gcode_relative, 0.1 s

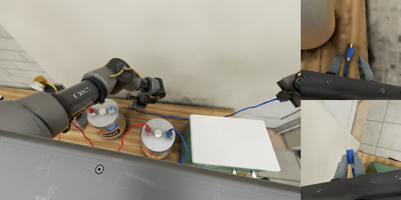R 524 -487 1098, 32 -28 -90, -86 -48 -16, 15. L 513 196 824, 12 53 -84, 99 -15 5, 36. Base. Camera 117 11 1598, 50 9 -86, 18 -98 0

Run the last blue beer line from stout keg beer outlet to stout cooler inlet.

T1 G91 G1 X0.0 Y0.0 Z0.0 A0.0 B0.0 C0.0 S0.0
T2 G91 G1 X1.9 Y3.4 Z-9.4
